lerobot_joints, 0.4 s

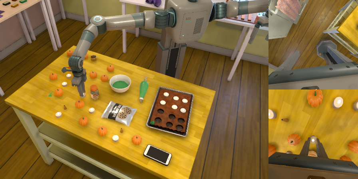R joints 92 103 -106 72 -86 76 -92, 271 -864 32, 0 0 -100, -87 50 0, 25. L joints 115 63 -85 125 116 -106 66, 429 323 324, 0 0 -100, 0 -100 0, 128. Torso joints 780. Base. Camera 1334 -868 1075, -67 24 -71, 32 95 2
{"right_j1.pos": 92.4, "right_j2.pos": 102.9, "right_j3.pos": -106.3, "right_j4.pos": 71.8, "right_j5.pos": -86.0, "right_j6.pos": 76.4, "right_j7.pos": -91.7, "right_grip.pos": 20, "left_j1.pos": 115.3, "left_j2.pos": 63.0, "left_j3.pos": -84.6, "left_j4.pos": 125.1, "left_j5.pos": 116.2, "left_j6.pos": -105.6, "left_j7.pos": 66.3, "left_grip.pos": 100, "t1.pos": 779.9, "forward.pos": 0.0, "left.pos": 0.0, "turn_left.pos": 0.0}

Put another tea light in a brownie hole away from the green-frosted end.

{"right_j1.pos": 92.3, "right_j2.pos": 102.7, "right_j3.pos": -106.6, "right_j4.pos": 71.7, "right_j5.pos": -85.8, "right_j6.pos": 76.1, "right_j7.pos": -91.7, "right_grip.pos": 6, "left_j1.pos": 115.3, "left_j2.pos": 63.0, "left_j3.pos": -84.6, "left_j4.pos": 125.1, "left_j5.pos": 116.2, "left_j6.pos": -105.6, "left_j7.pos": 66.3, "left_grip.pos": 100, "t1.pos": 779.9, "forward.pos": -0.1, "left.pos": 0.1, "turn_left.pos": 0.0}
